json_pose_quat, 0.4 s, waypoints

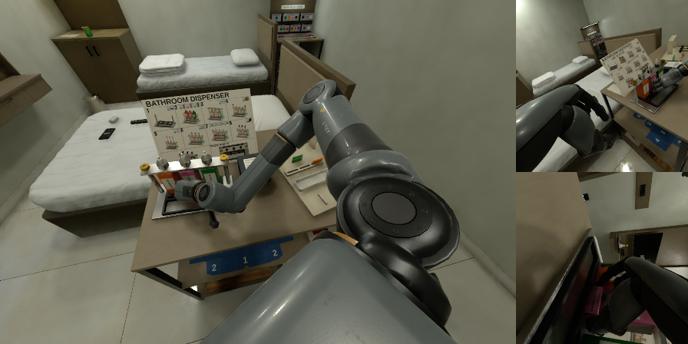R 555 -89 48, 62 -34 -71, 57 81 12, 36, tips 17 10 124, 27 82 125, 6 43 74, -13 40 66. L 617 356 304, -16 -30 -94, -68 72 -12, 12, tips 17 -26 124, 25 -67 125, 6 -44 75, -13 -40 66. Base. Head -38 48. Camera 112 -48 565, 53 -41 -74, -62 -79 0
{"right": {"position": [0.555, -0.089, 0.048], "rotation": [0.379, 0.302, 0.872, -0.063], "gripper": 0.036, "thumb": [0.017, 0.010, 0.124], "index": [0.027, 0.082, 0.125], "middle": [0.006, 0.043, 0.074], "ring": [-0.013, 0.040, 0.066]}, "left": {"position": [0.617, 0.356, 0.304], "rotation": [0.132, 0.355, -0.919, 0.114], "gripper": 0.012, "thumb": [0.017, -0.026, 0.124], "index": [0.025, -0.067, 0.125], "middle": [0.006, -0.044, 0.075], "ring": [-0.013, -0.040, 0.066]}, "base": [0.000, 0.000, 0.000], "head": [-0.662, 0.837]}

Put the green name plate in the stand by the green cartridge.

{"right": {"position": [0.555, -0.090, 0.069], "gripper": 0.035, "index": [0.026, 0.082, 0.125], "middle": [0.006, 0.043, 0.075]}, "left": {"index": [0.026, -0.066, 0.125], "middle": [0.006, -0.043, 0.075]}}
